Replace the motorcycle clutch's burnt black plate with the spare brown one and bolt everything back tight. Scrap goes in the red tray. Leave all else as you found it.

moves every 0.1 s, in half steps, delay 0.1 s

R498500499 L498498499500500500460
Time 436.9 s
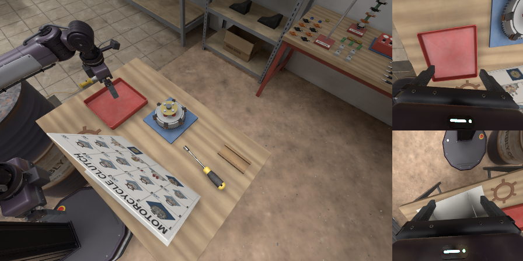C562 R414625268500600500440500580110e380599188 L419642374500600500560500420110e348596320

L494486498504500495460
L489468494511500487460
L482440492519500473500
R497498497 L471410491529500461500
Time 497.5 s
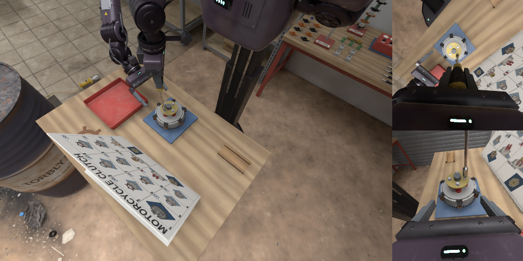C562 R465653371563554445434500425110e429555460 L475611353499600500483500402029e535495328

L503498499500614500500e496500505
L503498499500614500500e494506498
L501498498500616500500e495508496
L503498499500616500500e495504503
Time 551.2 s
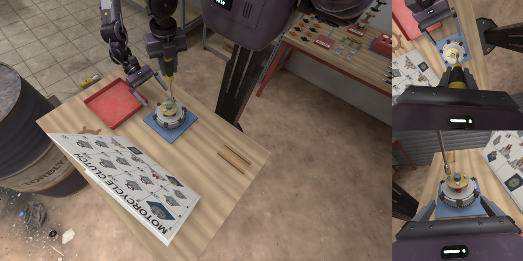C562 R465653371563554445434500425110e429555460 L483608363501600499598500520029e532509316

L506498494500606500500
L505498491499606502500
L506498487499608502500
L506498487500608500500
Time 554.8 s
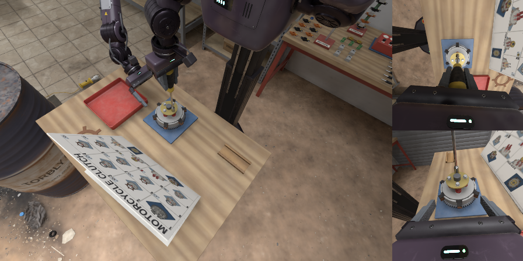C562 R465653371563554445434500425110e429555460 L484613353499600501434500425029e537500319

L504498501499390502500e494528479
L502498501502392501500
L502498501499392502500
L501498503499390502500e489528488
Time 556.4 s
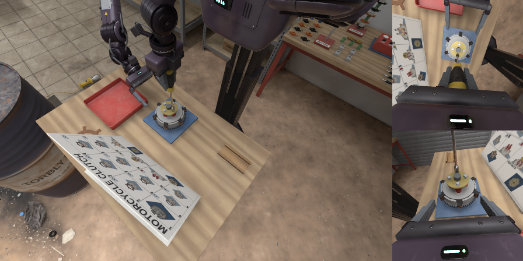C562 R465653371564554445434500425110e429555460 L483613354501600500551500586029e534518307

L503490499500446500500
L503484499499500502500
L504486501499554502500
L505494504500594500500e500470519
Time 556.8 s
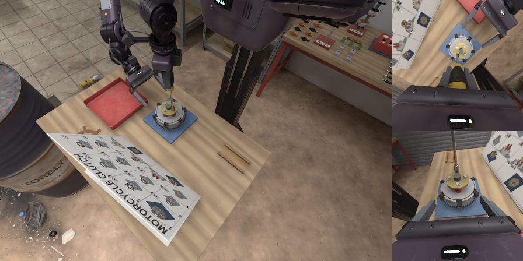C562 R465653371564554445434500425110e429555460 L483611354501600500517499598029e535516307

L505498504498612499500
L504498501497614501500
L504498501500614500500
L506498502500614500500
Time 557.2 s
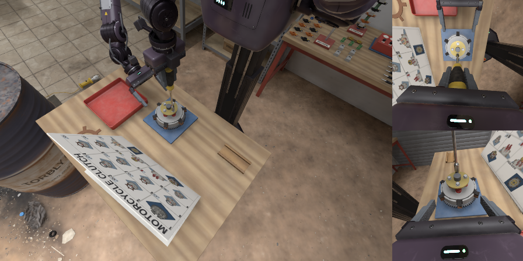C562 R465653371564554445434500425110e429555460 L483611354500600499585500553029e535509312

L506498500499614502500
L506498500499614502500
L506498500500614500500
L504498499500614500500e502470526
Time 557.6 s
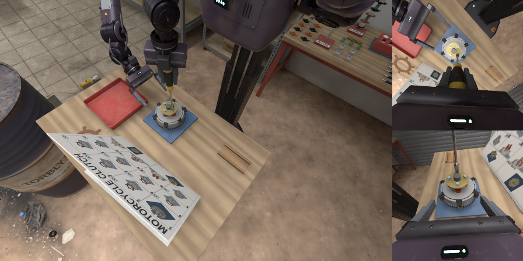C562 R465653371563554445434500425110e429555460 L483611354499600499595501470029e537504315

L504500499500614500500
L504498499499614502500
L505498497499614502500e505474529
L503498497500616500500
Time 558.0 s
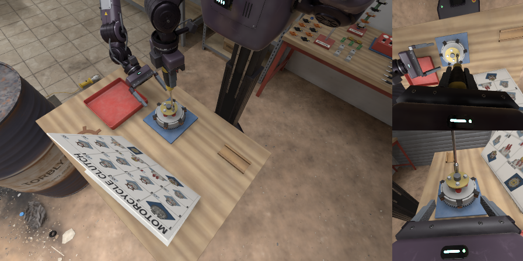C562 R465653371563554445434500425110e429555460 L484611354498600500548500412029e538499319

L503498497500616500500
L503498499499614502500
L503498499499614502500e502476539
L503498499500614500500
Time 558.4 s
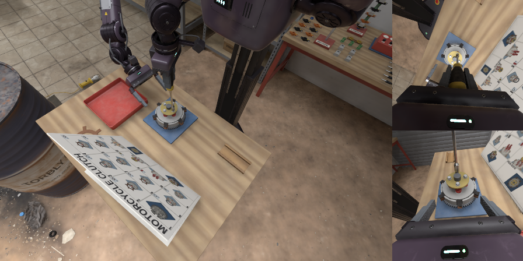C562 R465653371563554445434500425110e429555460 L484611353498600501453500412029e539492328

L503498499500614500500e497490524
L500498500499614502500e495498509
L503498499499614502500e494502504
L503498499500614500500e495506503
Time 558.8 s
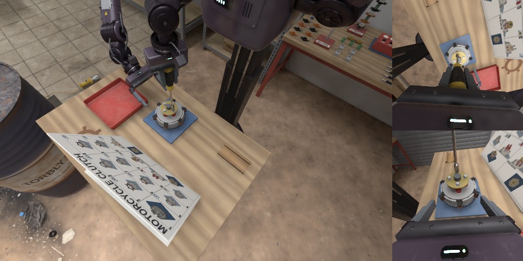C562 R465653371563554445434500425110e429555460 L483611353499600502402499479029e539490331

L502498501498614499500e493506502
L501498503498608499500
L501500503500566500500
L502500501500522500500
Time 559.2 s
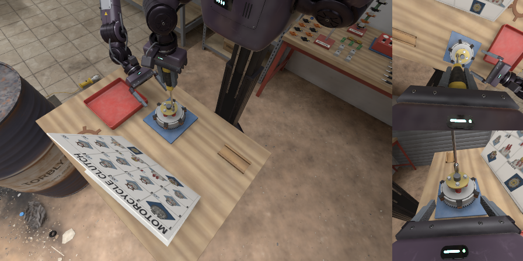C562 R465653371563554445434500425110e429555460 L483611353500600501417500556029e539490333

L504502499500504500500
L504504499
L504506499
L503506499
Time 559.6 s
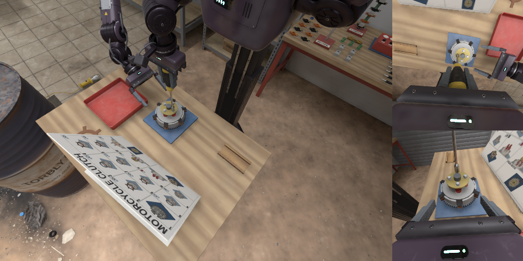C562 R465653371563554445434500425110e429555460 L483612353501600501419500559029e538490333

hold
hold
hold
L504498499497452501500
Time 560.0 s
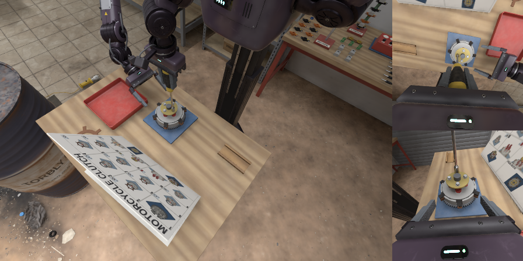C562 R465653371563554445434500425110e429555460 L483613353501600502419499559029e538490333

L506498500499402502500
L507498498500386500500
L505498497502386501500
L504498499502384501500
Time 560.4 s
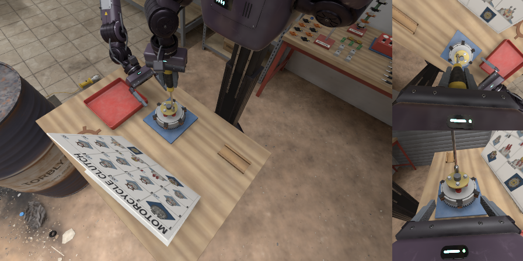C562 R465653371563554445434500425110e429555460 L483613353499600501400499505029e538494327

L506498502500384500500e497526470
L505498504500386500500
L505498504500384500500
L503498503500384500500
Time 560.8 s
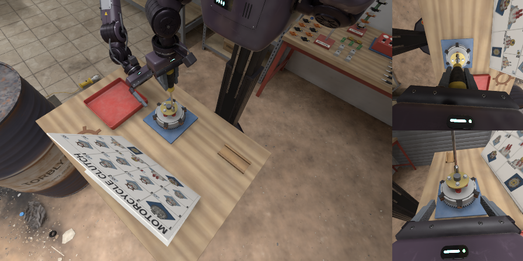C562 R465653371563554445434500425110e429555460 L484613353499600501441500419029e538501317

L504498501502386501500e492528479
L502498501501386503500
L503498503499384502500
L501498503499384502500
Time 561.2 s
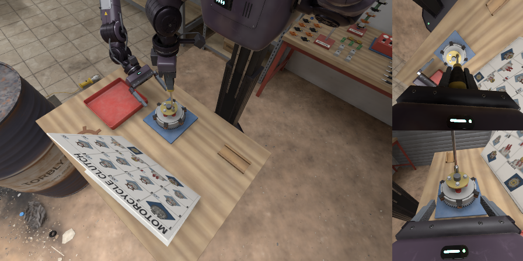C562 R465653371563554445434500425110e429555460 L484613354499600500524500403029e536508312

L499500502500384500500e491528489
L499500502500384500500
L501500503499386502500
L502498501499384502500
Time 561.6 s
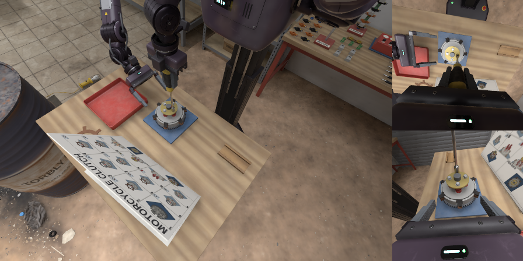C562 R465653371563554445434500425110e429555460 L483613354499600499585500447029e535512310

L500498500500384500500e492524493
L501498498500386500500e494502504
L500498500500384500500e495502503
L502498501500384500500e496498505
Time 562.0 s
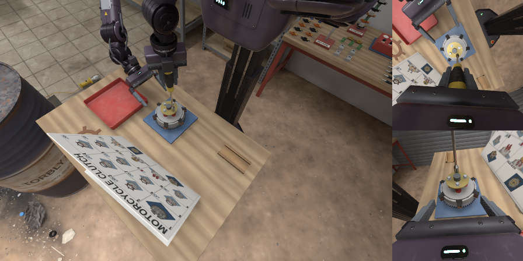C562 R465653371563554445434500425110e429555460 L483613354501600500591500542029e534517308

L503498499500386500500e497502501
L503498499500386500500e499500502
L503498499500394500500e498506499
L503490499500440500500
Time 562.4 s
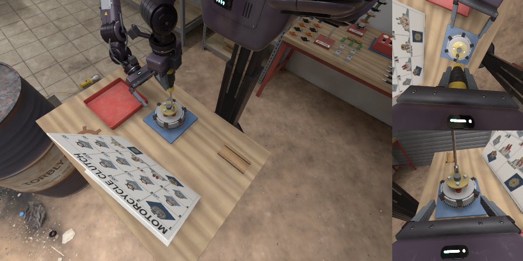C562 R465653371564554445434500425110e429555460 L483613354501600500526499596029e534517308

L504484499500498500500
L504486501499554502500
L505494504499594502500e500470519
L505498504498612499500
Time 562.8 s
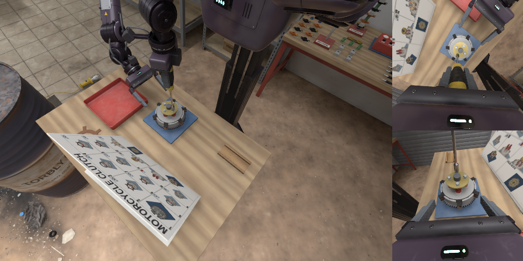C562 R465653371563554445434500425110e429555460 L483611354501600500538500593029e535514309

L504498501498614499500
L506498502500614500500
L506498502500614500500
L506500500499614502500
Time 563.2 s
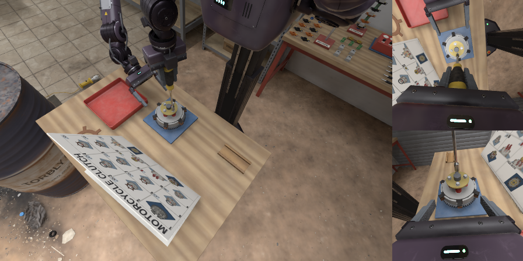C562 R465653371563554445434500425110e429555460 L483611354501600499595500531029e535508313

L506498500500614500500
L507498498500614500500e506470521
L504498499500614500500
L504498499499614502500
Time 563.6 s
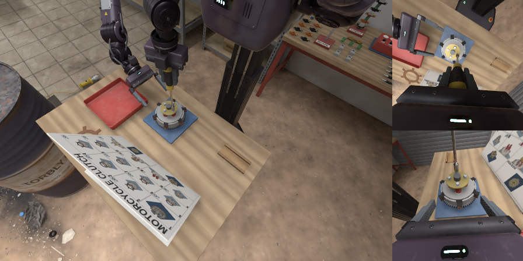C562 R465653371563554445434500425110e429555460 L484611354499600499585500447029e537502317

L505498497499614502500e509472526
L505498497500614500500
L504498499500614500500
L503498499500614500500e503476530
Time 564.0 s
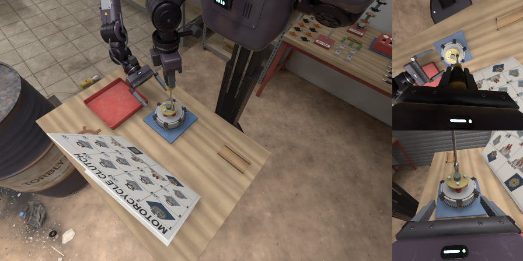C562 R465653371564554445434500425110e429555460 L484611354498600500514500401029e539496322

L503498497500614500500
L501498496499616502500
L503498499499614502500
L503498499500614500500
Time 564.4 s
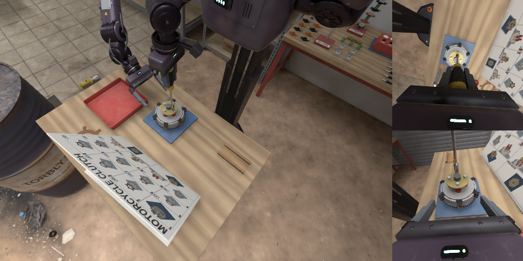C562 R465653371563554445434500425110e429555460 L484611353498600501442500419029e540492327

L501498498500614500500e495496515
L500498500500614500500e493504502
L500498500500614500500e492506499
L500498500500614500500e493506502
